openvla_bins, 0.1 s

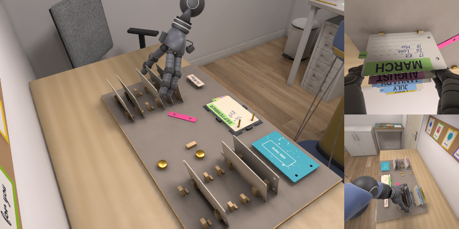R -56 -114 856, -45 85 27, 45 48 -76, 152, tips 0 -96 173, 15 82 179, -15 93 176. Base. Camera 571, -3 -74 -67

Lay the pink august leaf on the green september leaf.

126 121 120 128 128 128 245 128 128 128 128 128 128 128 128 128 128 128 128
